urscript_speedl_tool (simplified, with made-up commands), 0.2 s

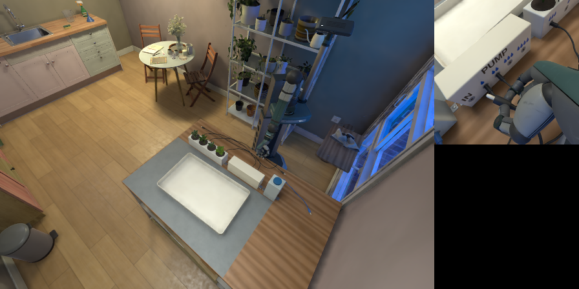R 373 1195 855, 25 65 -72, -86 49 15, 2, tips 18 34 106, 18 57 108, 6 46 62. Base. Camera 2159, 1 77 63, 100 -2 0

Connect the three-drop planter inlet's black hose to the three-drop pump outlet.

speedl(in_tool([-0.047, 0.196, 0.019, -0.18, 0.06, 0.65]), a=5)
rq_move(255)
set_thumb([0.000, 0.000, 0.000])
set_index([0.000, 0.000, 0.000])
set_middle([0.000, 0.000, 0.000])
set_base([0.000, 0.000, 0.00])
